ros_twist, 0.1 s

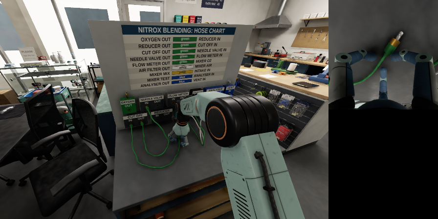R 540 -63 8, 5 0 -100, -35 -93 -2, 37, tips 0 -26 132, 22 13 133, -23 13 132. Base. Head -17 32. Camera 69 183 562, 81 -25 -53, -30 -95 0

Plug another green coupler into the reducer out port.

twist: {linear: {x: 0.000, y: 0.000, z: 0.041}, angular: {x: 0.00, y: 0.00, z: 0.00}}
gripper: {position: 0.036}
thumb: {thumb_x: 0.000, thumb_y: 0.000, thumb_z: 0.000}
index: {index_x: 0.000, index_y: 0.000, index_z: 0.000}
middle: {middle_x: 0.000, middle_y: 0.000, middle_z: 0.000}
cmd_vel: {linear: {x: 0.000, y: 0.000}, angular: {z: 0.00}}
head: {pan: 0.00, tilt: 0.00}
